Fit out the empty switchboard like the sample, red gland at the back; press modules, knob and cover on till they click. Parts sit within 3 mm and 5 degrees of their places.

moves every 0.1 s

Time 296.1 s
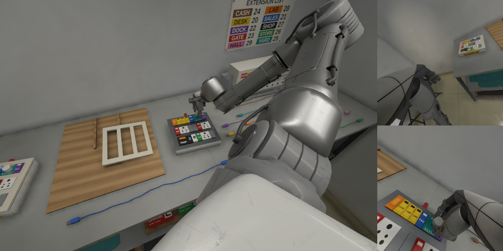C546 R509638408500600500473500596022t515532635i525569635m507570636r489544569e580532359 L342584172500600500580500440104t509510633i525388635m506387635r489387631e429493118 E448546

R500499499500499500500
hold
Ri500500501
R500501499499500501500
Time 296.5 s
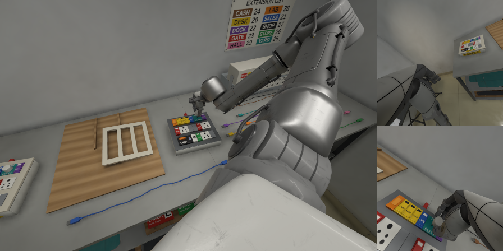C546 R508638407500600500472500596022t515532635i525570635m507570636r489544569e580532359 L342584172500600500580500440104t509510633i525388635m506387635r489387631e429493118 E448546

R500505499499500502500
R500508499499500502500
R500508499
R500506499
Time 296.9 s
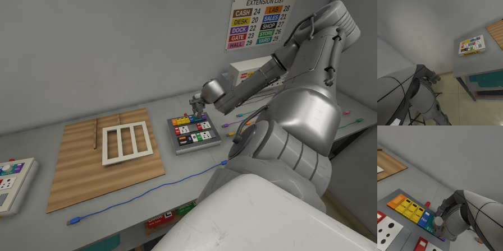C546 R508641407498600498472501596022t515532635i525570636m507570636r489544569e580533360 L342584172500600500580500440104t509510633i525388635m506387635r489387631e429493118 E448546

R500506499
R501505499
R501505499
R501504499
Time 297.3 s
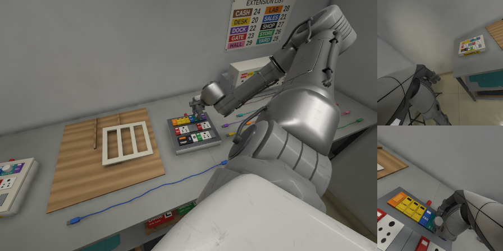C546 R508644407498600498472501596022t515532635i525570636m507570636r489544569e580536361 L342584172500600500580500440104t509510633i525388635m506387635r489387631e429493118 E448546

hold
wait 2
R500499499
R500498499t500499500
R500497500i500501500m500501500
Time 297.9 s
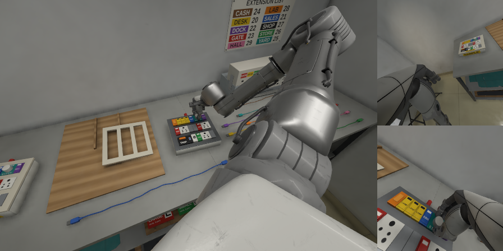C546 R508644407498600498472501596022t515531635i525570636m507570636r489544569e580536361 L342584172500600500580500440104t509510633i525388635m506387635r489387631e429493118 E448546

R501495500t500499500
R501493499t500499500i500502500m500502500
R501491499t500498500i500502500m500502500
R500486499t499495500i500505500m500505500r500500501
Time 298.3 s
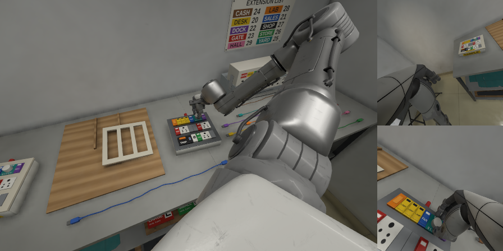C546 R508641407498600498472501596026t515530635i526572636m507572636r489544569e580534360 L342584172500600500580500440104t509510633i525388635m506387635r489387631e429493118 E448546

R500483500501500500500t499493500i500507500m500507500
R498486505502500500500t499491500i500509500m500509500r500500501
R496493511503500500500t498490500i500510500m500510500r500500501
R494497515503500500500t498489500i500510500m500511500
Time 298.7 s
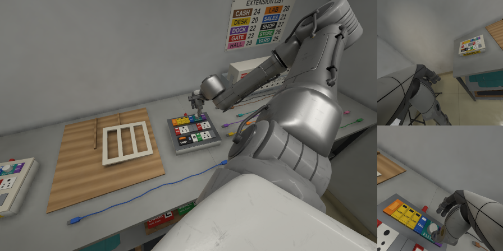C546 R507637411498600501472498596049t513519635i526584636m507584636r489544571e580532360 L342584172500600500580500440104t509510633i525388635m506387635r489387631e429493118 E448546

R493499517503500500500t498489499i500510499m499511499
R493500516503500500500t498489499i500511500m499511500
R495501514t499492499i500508500m500507500
R497503509
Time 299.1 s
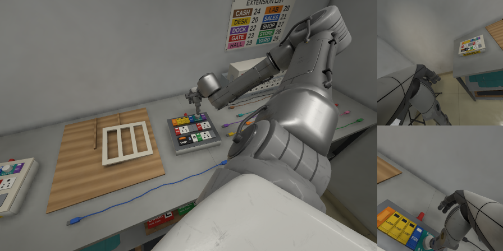C546 R504637417498600504472496596073t511506634i526596636m507596635r489544571e579536362 L342584172500600500580500440104t509510633i525388635m506387635r489387631e429493118 E448546

R498505505501500500500
R500508501
R500509500
R501510499
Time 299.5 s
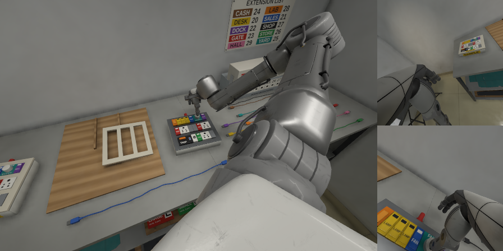C546 R503640418498600505472495596076t511504633i526597636m507596635r489544571e578539363 L342584172500600500580500440104t509510633i525388635m506387635r489387631e429493118 E448546

R501511499
R501514499
R501516499t500500501
R501518499
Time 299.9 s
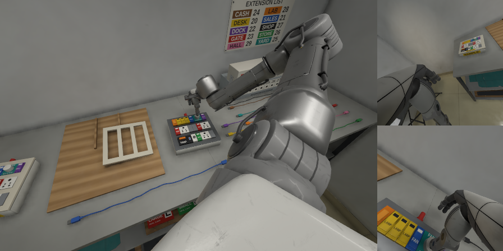C546 R503641419499600503472497596075t511505633i526597636m507596635r489544571e578540365 L342585173500600500580500440104t509510633i525388635m506387635r489387631e429493119 E448546

R501519499
R501520499
hold
hold
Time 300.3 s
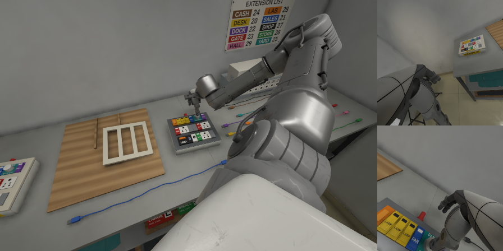C546 R503641420499600501471498596075t511505634i526597636m507596635r489544571e577540365 L342585173500600500580500440104t509510633i525388635m506387635r489387631e429493120 E448546

R501509499t499497501i500503500m500503500
R501499499t499492501i500507500m500507500
R500490499505498501500t498486500i500509500m500510500
R499482498504493501500t498486499
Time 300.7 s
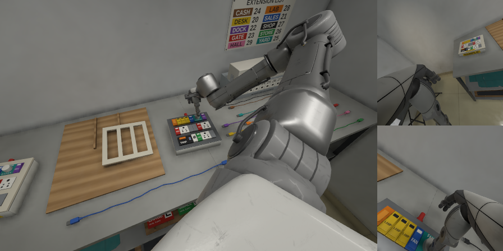C546 R503638418499600503469497595093t509495634i526605636m507605636r489544571e578538362 L342584172500600500580500440104t509510633i525388635m506387635r489387631e429493117 E448546

R494481495503487501500t499496499
R489486492502484501500t500501500
R482492489501482501500t500503500
R477494488500482501500
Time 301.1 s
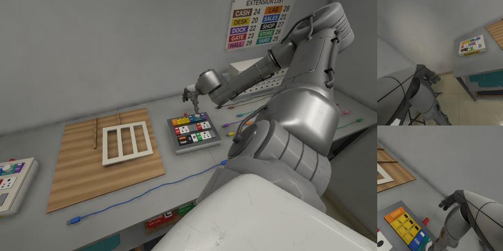C546 R498634415497600505448494585095t510495634i526606636m507607635r489544571e579534361 L342584172500600500580500440104t509510633i525388635m506387635r489387631e429493118 E448546

R471495486500482501500
R467495483500482501500
R463496479501481501500e491509508
R461496477501481501500
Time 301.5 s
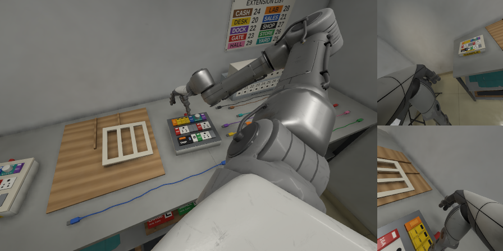C546 R484632407495600505428493569095t510496634i526606636m507607635r489544571e577537363 L342584172500600500580500440104t509510633i525388635m506387635r489387631e429493118 E448546

R457497476500482500500
R456499476500482500500
R454499475500482501500
R454500475500482501500
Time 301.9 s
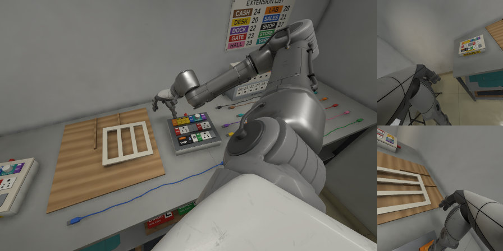C546 R465632398494600503413493548095t510496634i526606636m507607635r489544571e570544368 L342584172500600500580500440104t509510633i525388635m506387635r489387631e429493118 E448546

R454501475500482501500
R454502475500482501500
R455502475500482501500e464511513
R456503476500481501500
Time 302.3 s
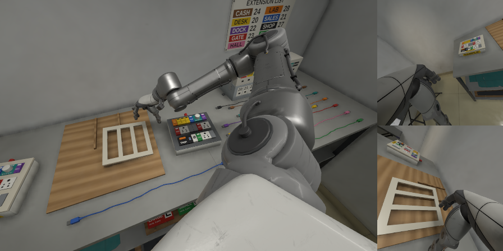C546 R446633387493600502403493524095t510496634i526606636m507607635r489544571e557550374 L342584172500600500580500440104t509510633i525388635m506387635r489387631e430492118 E448546

R459504478501481501500
R462505479500482501500
R465506481500482501500
R469507483500482501500
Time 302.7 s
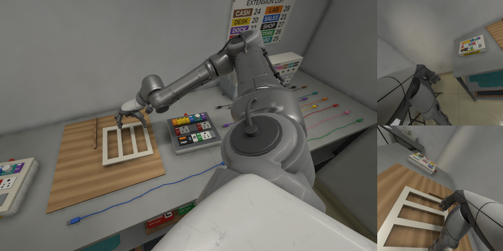C546 R431636379492600500400492498095t510496634i526606636m507607635r489544571e542551378 L342584172500600500580500440104t509510633i525388635m506387635r489387631e430492118 E448546

R474508485500482500500
R479509488500482500500
R485509492500483500500
R492508495500486501500e474493500
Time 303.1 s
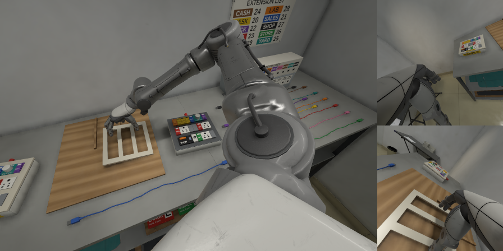C546 R423640375492600498404492474095t510496634i526606636m507607635r489544571e526546379 L343585172500600500580500440104t509510633i525388635m506387635r489387631e430492118 E448546

R497506497500490501500e486502500
R500504498500493500500
hold
hold
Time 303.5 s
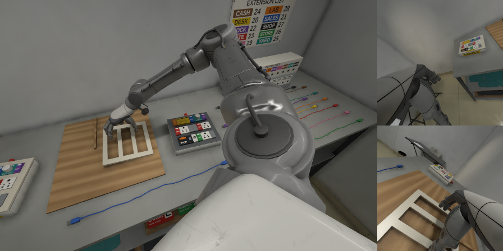C546 R422642374492600497406491466095t510496634i526606636m507607635r489544571e523548379 L343585172500600500580500440104t509510633i525388635m506387635r489387631e430492118 E448546

hold
hold
R500509499
R500519499
R501525500
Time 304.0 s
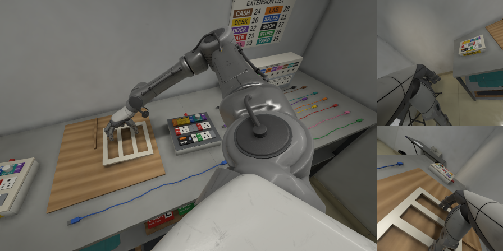C546 R421645375492600497406491466095t510496634i526606636m507607635r489544571e522550379 L343585172500600500580500440104t509510633i525388635m506387635r489387631e430492118 E448546

R501523500500500501500
R501518500
R501512499
R502506499
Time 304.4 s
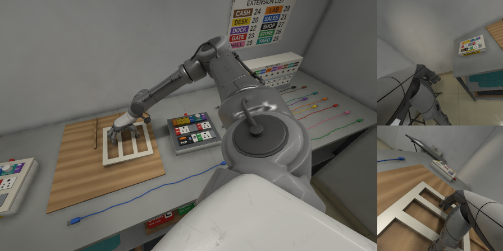C546 R421654374491600497406491466095t510496634i526606636m507607635r489544571e520556379 L343585172500600500580500440104t509510633i525388635m506387635r489387631e430492118 E448546

hold
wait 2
Rt501503500i500497500m500497500
R501499500t501507500i500494500m500493500
Rt501509500i500491500m500490500
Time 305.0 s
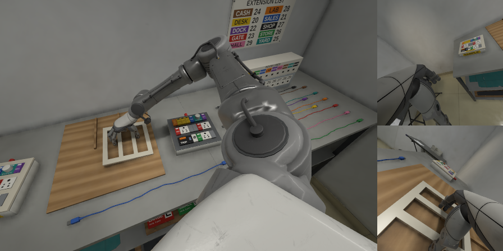C546 R422654374491600497406491466088t510499634i526603636m507604635r489544571e520556379 L343585172500600500580500440104t509510633i525388635m506387635r489387631e430492118 E448546

Rt500502500i500499500m500499500
Rt500506501i500498500m500498500r500500499
Rt500510501i500497501m500496500r500500497
Rt500512500i500494500m500494499r500500497
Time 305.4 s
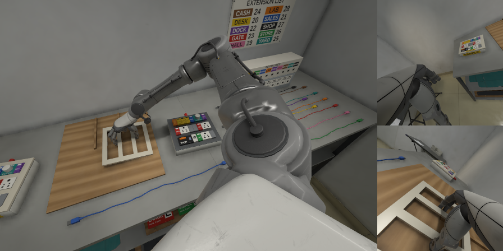C546 R422654375491600497406491466079t511504634i526600636m507600636r489544570e520556379 L343585172500600500580500440104t509510633i525388635m506387635r489387631e430492118 E448546

Rt500510500r500500497
Rt500510500r500500497
Rt500510500r500500497
Rt500510500r500500497
